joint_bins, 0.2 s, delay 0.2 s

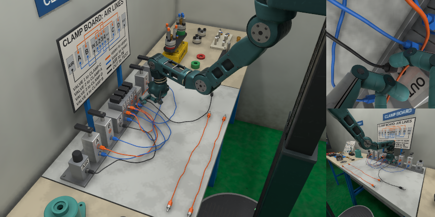R joints 17 28 66 -2 -105 -19, 565 -123 39, 48 5 -88, 88 1 48, 34, tips 0 29 106, 20 11 137, -20 12 137. Torso joints 792. Base. Camera 29 923 973, 31 -71 -64, -92 -40 0

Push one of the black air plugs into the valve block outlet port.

128 128 129 128 128 128 55 128 128 128 126 126 129 130 126 129 128 128 128 128
